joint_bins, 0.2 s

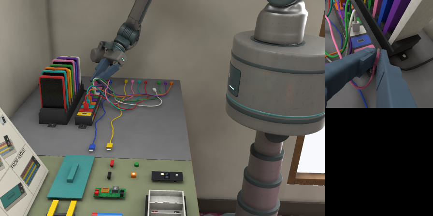R joints 35 75 78 74 55 34, 656 -196 49, 49 61 -62, 78 -63 -1, 7. Torso joints 325. Base. Camera 444 1160 539, -4 -91 -40, -100 2 4

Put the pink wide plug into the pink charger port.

130 118 138 127 129 128 0 128 128 128 128
